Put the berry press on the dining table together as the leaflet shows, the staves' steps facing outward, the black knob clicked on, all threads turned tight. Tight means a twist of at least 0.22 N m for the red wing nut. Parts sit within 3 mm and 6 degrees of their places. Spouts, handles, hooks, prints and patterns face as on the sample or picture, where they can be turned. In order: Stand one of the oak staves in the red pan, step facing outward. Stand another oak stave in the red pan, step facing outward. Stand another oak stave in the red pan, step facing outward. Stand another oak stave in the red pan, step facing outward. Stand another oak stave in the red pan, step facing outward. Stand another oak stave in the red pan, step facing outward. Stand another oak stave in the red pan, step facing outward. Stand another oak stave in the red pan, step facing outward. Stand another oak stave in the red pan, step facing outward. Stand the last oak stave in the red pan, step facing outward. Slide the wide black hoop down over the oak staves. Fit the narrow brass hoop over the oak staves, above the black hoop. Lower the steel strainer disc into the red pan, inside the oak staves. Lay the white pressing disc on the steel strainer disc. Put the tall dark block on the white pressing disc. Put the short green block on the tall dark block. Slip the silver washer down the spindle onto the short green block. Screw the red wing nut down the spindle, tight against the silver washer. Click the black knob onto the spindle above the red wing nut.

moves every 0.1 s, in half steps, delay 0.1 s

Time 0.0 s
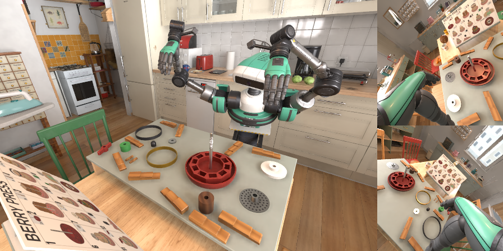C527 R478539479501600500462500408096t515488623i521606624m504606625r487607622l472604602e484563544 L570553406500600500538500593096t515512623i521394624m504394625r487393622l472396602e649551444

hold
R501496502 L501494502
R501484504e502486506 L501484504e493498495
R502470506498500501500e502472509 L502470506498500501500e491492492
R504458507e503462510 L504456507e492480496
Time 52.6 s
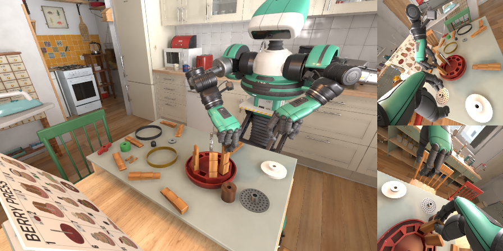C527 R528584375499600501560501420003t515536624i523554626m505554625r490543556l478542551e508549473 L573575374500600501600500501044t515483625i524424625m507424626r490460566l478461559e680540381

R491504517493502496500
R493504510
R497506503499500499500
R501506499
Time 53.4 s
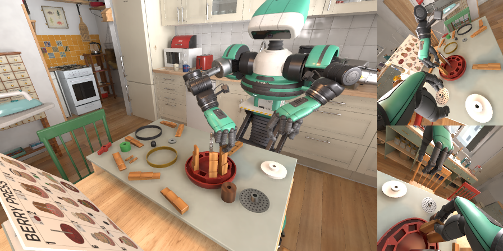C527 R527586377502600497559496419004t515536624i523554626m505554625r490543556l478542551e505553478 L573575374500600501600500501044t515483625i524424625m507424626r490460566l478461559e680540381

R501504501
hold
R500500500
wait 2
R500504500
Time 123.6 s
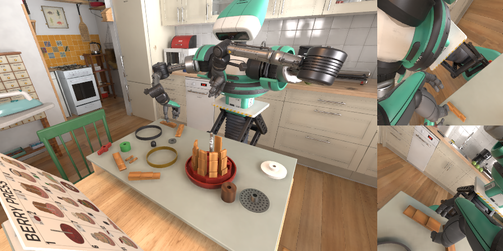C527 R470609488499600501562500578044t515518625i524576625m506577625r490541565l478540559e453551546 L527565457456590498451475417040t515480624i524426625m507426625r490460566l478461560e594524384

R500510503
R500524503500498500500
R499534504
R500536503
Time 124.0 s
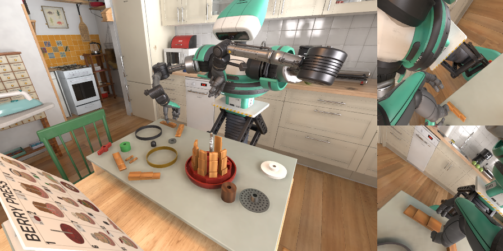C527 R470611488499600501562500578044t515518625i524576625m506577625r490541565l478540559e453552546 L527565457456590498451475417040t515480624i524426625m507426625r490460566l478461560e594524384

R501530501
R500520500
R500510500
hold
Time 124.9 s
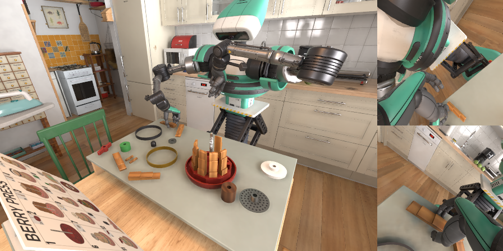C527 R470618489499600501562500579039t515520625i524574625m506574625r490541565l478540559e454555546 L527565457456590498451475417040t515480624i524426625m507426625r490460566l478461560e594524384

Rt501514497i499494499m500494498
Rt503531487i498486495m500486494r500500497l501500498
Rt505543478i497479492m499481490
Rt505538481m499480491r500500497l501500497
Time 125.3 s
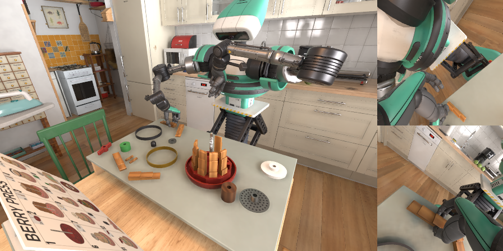C527 R470618489499600501562500579022t515530624i524567625m506567625r490541564l479540558e454555546 L527565457456590498451475417040t515480624i524426625m507426625r490460566l478461560e594524384

Rt505538481i497478492m499479491r500500497
Rt504535483i497479493m500480492l500500498
Rt503532486i498480494m500482493r500500497l500500498
Rt503528488i499484495m500485494l500500498
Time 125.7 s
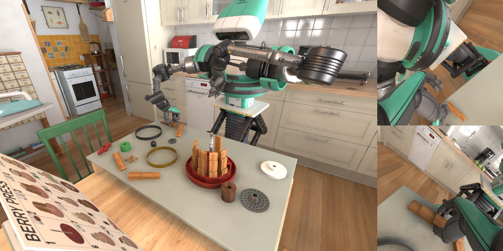C527 R470618489499600501562500579022t515531624i523567625m506567625r490541561l479540555e454555546 L527565457456590498451475417040t515480624i524426625m507426625r490460566l478461560e594524384

Rt502525491i499486496m499487495r500501497l500501498
Rt502520493i498489497m499489496l500501498
Rt501518494i498490497m499491496r500501498l500501498
Rt501516495i498491498m499491497r500501498l500501498
hold
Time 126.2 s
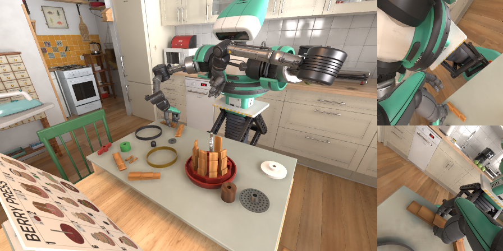C527 R470618489499600501562500579023t515529624i524567625m506567625r490541557l478541552e454555546 L527565457456590498451475417040t515480624i524426625m507426625r490460566l478461560e594524384

Rt502521493i499488497m500489496r499501499l500501499
R501494501t502523492r499501499
R501486501t502524492i499486496m500487496
R504474499504504501500
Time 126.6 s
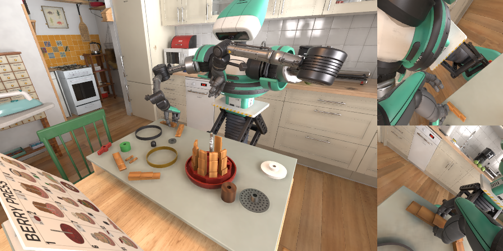C527 R470617489499600501562500579023t515529624i524567625m507567625r490543556l478542551e454554546 L527565457456590498451475417040t515480624i524426625m507426625r490460566l478461560e594524384

R513464496510510504500
R528458492518518507500t502522493i498489497m499489496e493488473
R542460486527530510500t502521493i498490497m499490496e492488458
R555464482537540514500t502519494i498491497m499491496
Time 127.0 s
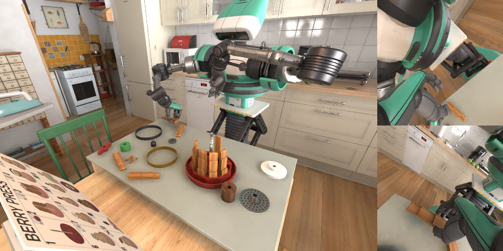C527 R474610488496599510569496572023t515529624i524566625m506566625r490543556l478542551e453553544 L527565457456590498451475417040t515480624i524426625m507426625r490460566l478461560e594524384

R565470480542548517500t502518495m500491497
R569476479547552518500m500492497
R569478479548554520500t502520494m500491497
R565478475548554520500i499490497
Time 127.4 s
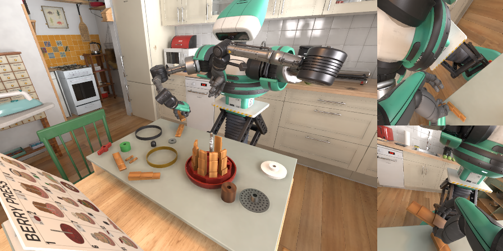C527 R487604485493591541590488542023t515528624i523566625m506566625r490543556l478542551e453554532 L527565457456590498451475417040t515480624i524426625m507426625r490460566l478461560e593524384

R559478469547554518500e506502455
R552480462547554518500e507500456
R544480453548554520500e508500455
R535480445548554520500e508500458
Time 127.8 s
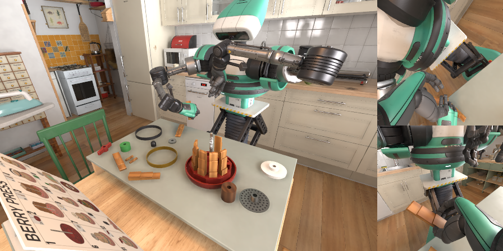C527 R499599479503571570600493502023t515528624i523566625m506566625r490543556l478542551e454555521 L527565457456590498451474417040t515480624i524426625m507426625r490460566l478461560e594524384

R528480438545554520500
R525480435545554520500
R523480435548554520500
R521480439544550518500
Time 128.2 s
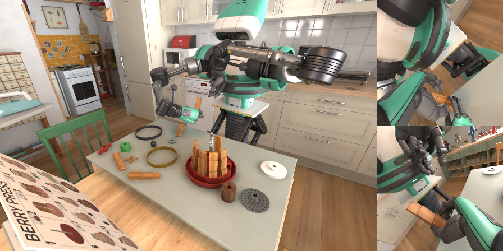C527 R506594466526546585593513465023t515528624i523566625m506566625r490543556l478542551e456555513 L527565457456590498451475417040t515480624i524426625m507426625r490460566l478461560e594524384

R520482446540544517500
R516486459530536513500e501486487
R510492473520524508500
R504494484511514506500
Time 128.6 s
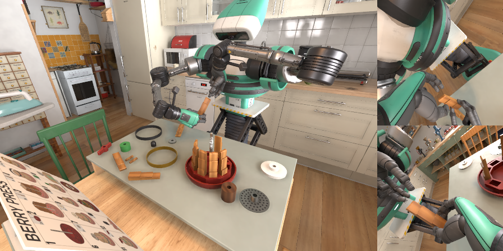C527 R511590456546528584577534446023t515528624i523566625m506566625r490543556l478542551e457553508 L527565457456590498451475417040t515480624i524426625m507426625r490460566l478461560e594524384

R503498494506506503500
hold
hold
hold
L496508501501500501500t500495500i500504500m500504500
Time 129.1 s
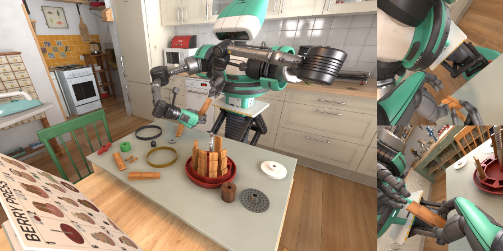C527 R511590454549526583574537444023t515528624i523566625m506566625r490543556l478542551e457552508 L527565457456590498451475417040t515480624i524426625m507426625r490460566l478461560e594524384

L489516503
L484526504501500501500i500504500m500504500
L483530503t500497500i500504500m500504500
L487526501t500497500i500504500m500504500
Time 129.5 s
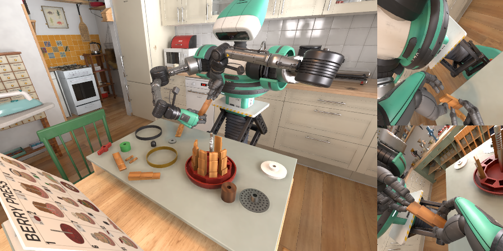C527 R511590454549526583574537444023t515528624i523566625m506566625r490543556l478542551e457552508 L525569457456590499451475416031t515476624i524430625m507430625r490460566l478461560e592525384

L490518501i500504500m500504500
Lt500497500i500504500m500504500
Lt500497500i500504500m500504500
Lt500497500i500504500m500504500
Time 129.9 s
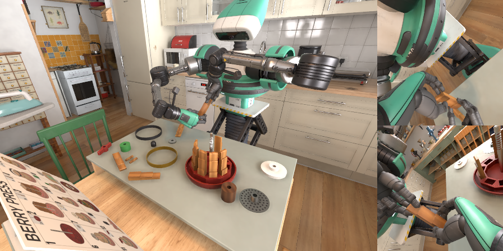C527 R511590454549526583574537444023t515528624i523566625m506566625r490543556l478542551e457552508 L523573457456590499451475416023t515473624i524435625m507435625r490460566l478461560e590527384

Lt500497500i500504500m500505500
L500500500t500497500i500505500m500505500
Lt499497500i500505500m500505500
Lt499497500i500505500m500505500
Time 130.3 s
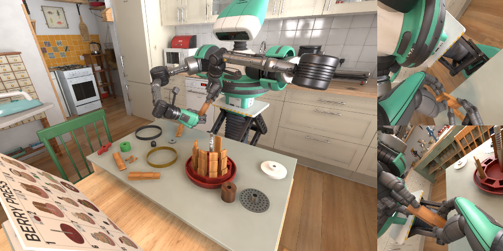C527 R511590454549526583574537444023t515528624i523566625m506566625r490543556l478542551e457552508 L523573457455590499451475416014t516469624i524440625m507441625r490460566l478461560e590527384

Lt500496500i500505500m500505500
Lt500496500i500505500m500505500
Rt501518495i500492498 Lt500498500i500505500m499500500
Rt501508498i500496499m500496499 Lt501495499i499502499m499502499
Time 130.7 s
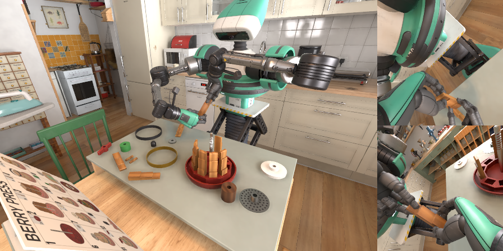C527 R511590454549526583574537444023t515528624i523566625m506566625r490543556l478542551e457552508 L523573457456590499451475416007t515467625i524445626m507446626r490460566l478461560e590527384

Rt500499500i499500500m500501500 Lt502486495i498505497m499506496r500500497l501500498
Rt500499500i499501500 Lt503478492i498509496m499510495
Rt500499500i500502500m500502500 Lt502478491i498510495m500511494r500500497l501500497
Rt500498500i500502500m500502500 Lt502479492i498511496r500500497l501500497
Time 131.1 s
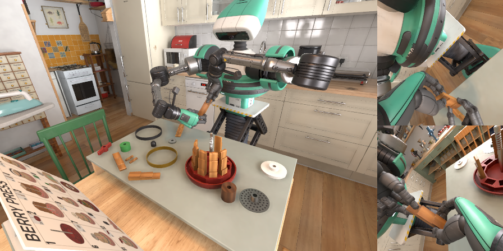C527 R511590454549526583574537444026t515526625i523568625m506568625r490543556l478542551e457552508 L523573457456590499451475416004t515465624i524446625m506446625r490460564l479461558e590527384

Rt500496500i500504500m500504500 Lr500500497
Rt500491500i500509500m500508500r500499504l501498503 Lm498511495r500500497l501500498
Ri500507500l500499503 Lr500500497l500500498
Ri500504500m500504500r500498507l501498505
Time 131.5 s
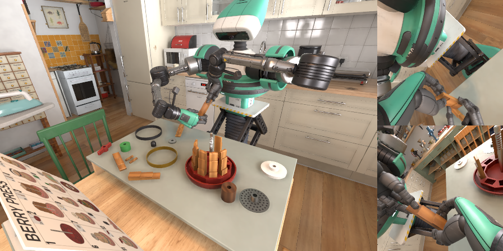C527 R511590454549526583574537444038t515521625i523574625m506574625r490542558l478541552e457552508 L523573457456590499451475416004t515465624i524446625m507446625r490460560l479461555e590527384

Rl500499503 Lr500499497l500500498
Rr500500504l500500502
Rr500500502l500500502
Rr500500502 Lr499499499l500499499
Rr500500502
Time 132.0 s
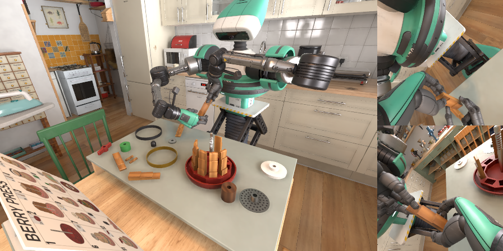C527 R511590454549526583574537444044t515517625i523576625m506576625r490541564l478540557e457552508 L523573457456590499451475416004t515465624i524446625m507446625r491459557l479461553e590527384

R499498496r500500502l501500502
R494498492 Lr500499499l500499499
R490494482
R484492473499502501500l500499501 L501498499
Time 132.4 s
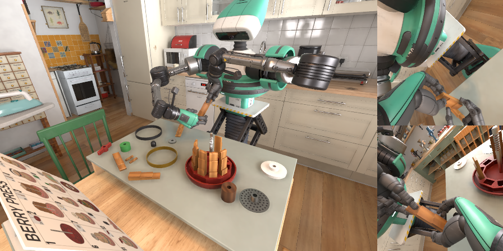C527 R510589453549526583574537444044t515517625i523576625m506576625r490541566l479540559e457552507 L523573457456590499451475416004t515465624i524446625m507446625r490458557l478459552e590527384

R472494458493504510500 L506498494500494500500
R459498445486504517500 L511498486503488500500
R446504432479508527500e511470463 L521502470506476497500
R438512424472512537500e508462469 L533504450510464493500
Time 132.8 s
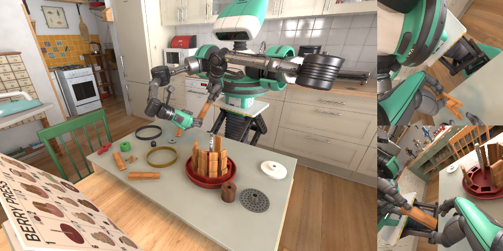C527 R503589444549535580570539440044t515517625i523576625m506576625r490541566l478539560e459551502 L524573455456590497456476413004t515465624i524446625m507446625r490458556l478459551e593528383

R431516417465514544500e508462475 L544508431513450490500e619514500
R429520415462514547500e507466479 L552510417516438490500e644518514
R426520415460514548500e507468484 L557512409517432489500e650522528
R426522415460516551500e506474489 L557514407518430487500
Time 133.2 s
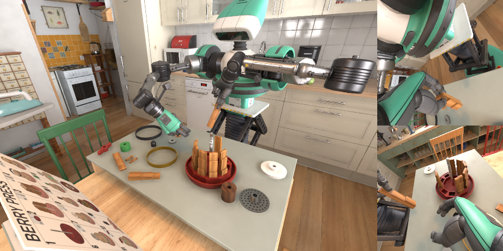C527 R489594426541566563551541424044t515517625i523576625m506576625r490541566l478539560e461543496 L534575440464593491491487401004t515465624i524446625m507446625r490458556l478459551e615531383

R426520415459516550500e504476493 L547514402517430486500
R426522415459514550500e506480492 L535514400517430486500
R426526415459514550500e506486492 L518514397516430487500
R428526414459516550500e506492492 L506514393516430487500
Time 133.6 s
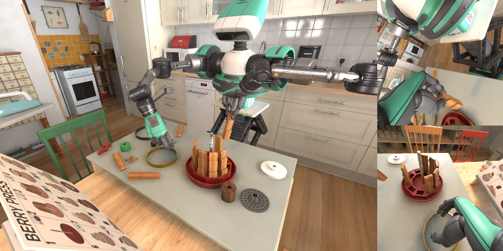C527 R473599408519591538529532410044t515517625i523576625m506576625r490541566l478539560e463539493 L543578420478597489539499408004t515465624i524446625m507446625r490458556l478459551e641535393

R429528415460516548500e508496486 L496516388516430487500
R432528415460514548500e514498480 L490514388516430487500
R441528424465512544500 L483514393516434487500
R450528436469512537500 L479514400514436489500
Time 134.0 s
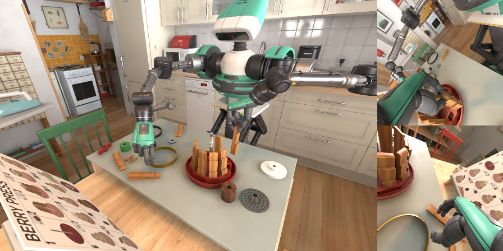C527 R457605390489599512511513402044t515517625i523576625m506576625r490541566l478539560e465538490 L543581397492599494579503438004t515465624i524446625m506446625r490458556l478459551e646537396

R465526456477508525500 L475514421511448492500
R479518473484504516500 L472512443508460494500
R492512489492502508500 L472508469504476496500
R496506496 L477506489
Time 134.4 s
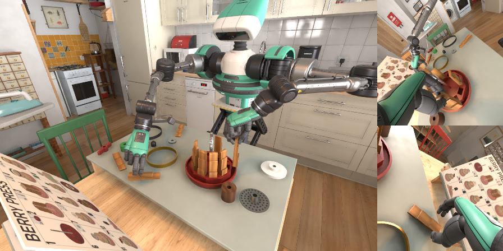C527 R450609381473596500505501400044t515517625i523576625m506576625r490541566l478539560e468540486 L539584382499600501595501469004t515465624i524446625m506446625r490458556l478459551e642537394

L486502500
L494500503499500501500
hold
L499500501
